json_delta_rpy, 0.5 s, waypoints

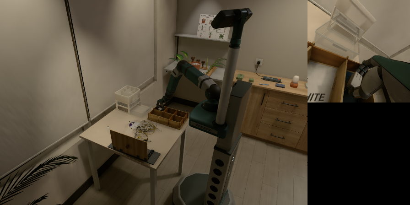R 627 -219 55, 0 0 -100, 92 -38 0, 45, tips 15 16 125, 24 76 125, 7 77 126. Base. Camera -329 1239 1151, 50 -70 -51, -82 -58 0

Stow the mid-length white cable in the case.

{"arm": {"position": {"x": 0.0, "y": 0.0, "z": 30.4}, "thumb": {"thumb_x": -0.2, "thumb_y": -0.1, "thumb_z": 0.0}, "index": {"index_x": 0.0, "index_y": 0.1, "index_z": 0.0}, "middle": {"middle_x": -0.1, "middle_y": -0.7, "middle_z": -0.1}}, "base": {"forward": 0.1, "left": 0.0, "turn_left": 0.0}}
